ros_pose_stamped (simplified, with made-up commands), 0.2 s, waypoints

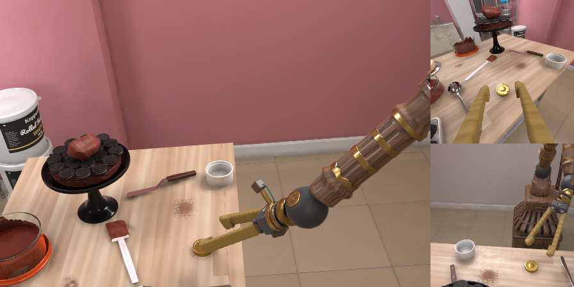R 1024 -121 985, 66 -44 -61, -55 -84 0, 80. Camera 976 921 1981, 3 -83 -56, -100 2 -8
pose: {position: {x: 1.0238, y: -0.1208, z: 0.9848}, orientation: {x: 0.859, y: -0.257, z: 0.425, w: 0.127}}
gripper: {position: 0.0804}

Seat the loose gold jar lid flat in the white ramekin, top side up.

pose: {position: {x: 1.0293, y: -0.1243, z: 0.9764}, orientation: {x: 0.859, y: -0.257, z: 0.424, w: 0.127}}
